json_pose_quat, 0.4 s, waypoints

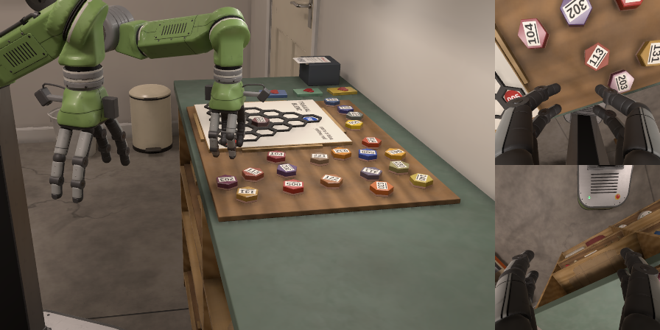R 392 -238 147, 0 0 -100, 0 100 0, 126, tips 18 -74 147, 18 74 147, -18 74 147, -18 -74 147. L 493 138 69, 0 1 -100, 10 -99 -1, 51, tips 18 34 146, 18 -34 147, -18 -34 146, -18 34 146. Base. Camera 902 -1003 554, -28 87 -40, 95 31 2
{"right": {"position": [0.392, -0.238, 0.147], "rotation": [0.001, 0.000, -1.000, 0.000], "gripper": 0.126, "thumb": [0.018, -0.074, 0.147], "index": [0.018, 0.074, 0.147], "middle": [-0.018, 0.074, 0.147], "ring": [-0.018, -0.074, 0.147]}, "left": {"position": [0.493, 0.138, 0.069], "rotation": [0.004, -0.999, -0.051, 0.000], "gripper": 0.051, "thumb": [0.018, 0.034, 0.146], "index": [0.018, -0.034, 0.147], "middle": [-0.018, -0.034, 0.146], "ring": [-0.018, 0.034, 0.146]}, "base": [0.000, 0.000, 0.000]}

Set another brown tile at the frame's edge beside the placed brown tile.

{"right": {"rotation": [0.000, 0.000, -1.000, 0.000]}, "left": {"position": [0.501, 0.060, 0.056], "rotation": [0.001, -1.000, 0.009, 0.001], "gripper": 0.052, "thumb": [0.018, 0.034, 0.147], "middle": [-0.018, -0.033, 0.146]}}
